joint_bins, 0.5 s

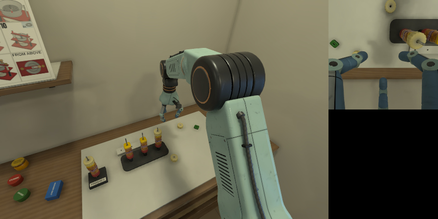R joints 10 27 81 2 67 -71, 545 -94 220, 0 1 -100, 50 87 1, 67, tips 0 -42 146, 36 21 146, -36 21 146. Torso joints 309. Base. Camera 48 172 695, 71 -35 -61, -44 -90 0

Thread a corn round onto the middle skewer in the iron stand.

152 177 83 130 125 103 122 128 128 128 128 128 128 128 128 128 128 128 128 128
